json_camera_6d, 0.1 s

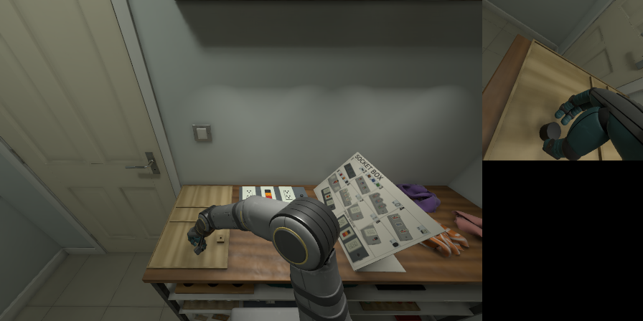R -163 332 633, 14 86 49, -85 -14 50, 32, tips 13 17 104, 20 61 105, 5 61 105. Base. Camera 677, 0 -82 -57
{"arm": {"position": [-0.163, 0.332, 0.633], "rotation": [-0.499, 0.488, -0.716, -0.855, -0.139, 0.500], "gripper": 0.032, "thumb": [0.013, 0.017, 0.104], "index": [0.020, 0.061, 0.105], "middle": [0.005, 0.061, 0.105]}, "base": [0.000, 0.000, 0.000]}

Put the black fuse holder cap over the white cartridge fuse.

{"arm": {"position": [-0.162, 0.343, 0.642], "rotation": [-0.499, 0.489, -0.716, -0.855, -0.141, 0.499], "gripper": 0.032, "thumb": [0.013, 0.016, 0.104], "index": [0.020, 0.062, 0.105], "middle": [0.005, 0.061, 0.105]}, "base": [0.000, 0.000, 0.000]}
